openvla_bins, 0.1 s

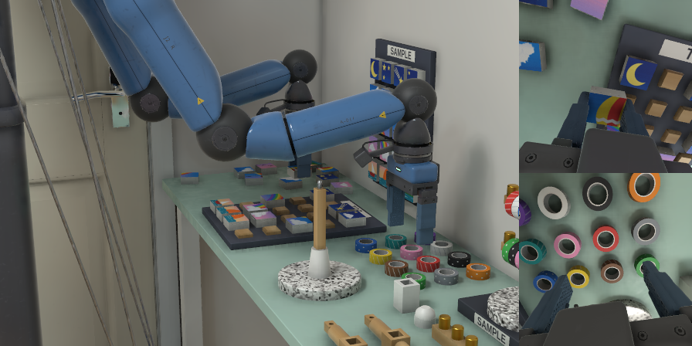R 261 95 1502, 1 96 26, 32 24 -91, 94. L 87 -9 1891, 1 96 27, 33 25 -91, 41. Base. Camera 568, -1 -96 -26

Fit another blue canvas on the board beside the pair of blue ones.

128 128 128 128 128 128 255 132 134 106 128 131 129 86 128 128 128
